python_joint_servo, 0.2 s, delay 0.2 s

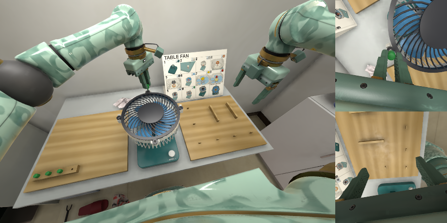R joints 120 79 -103 119 138 -118 -17, 386 -382 1072, 0 0 -100, -99 -11 0, 92. L joints 97 3 -81 61 132 -118 -34, 539 -14 1053, -9 -10 -99, -75 66 0, 14. Torso joints 338. Base. Camera 139 -17 1366, 59 -13 -79, -22 -98 0
right.servo_j([2.090, 1.376, -1.801, 2.073, 2.408, -2.063, -0.294])
right.gripper.move(0.092)
left.servo_j([1.688, 0.057, -1.407, 1.056, 2.309, -2.060, -0.587])
left.gripper.move(0.014)
torso.move(0.338)
base.move(0.000, 0.000, 0.000)

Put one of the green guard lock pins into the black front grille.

left.servo_j([1.672, 0.053, -1.427, 1.080, 2.251, -2.041, -0.578])
left.gripper.move(0.010)
